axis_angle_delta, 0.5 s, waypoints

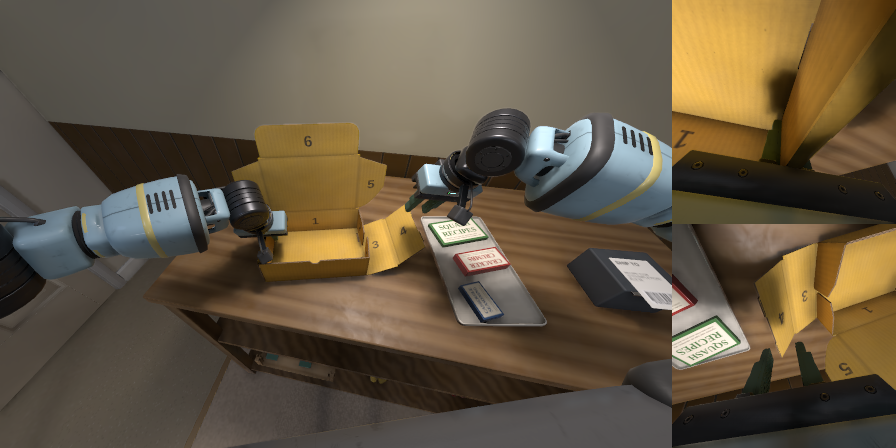R 556 -240 144, 39 16 -90, 3 98 19, 32. L 617 117 21, 43 -1 -90, 4 100 1, 9. Base. Head -7 46. Camera 197 -9 481, 69 -8 -72, -12 -99 0

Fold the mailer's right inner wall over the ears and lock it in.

right position: 3.4 -5.9 -5.7; rotation: 0.99 -0.12 -0.04 13.3
left position: 0.0 0.1 -0.6; rotation: 0.97 -0.06 0.22 0.2; gripper: 0.4
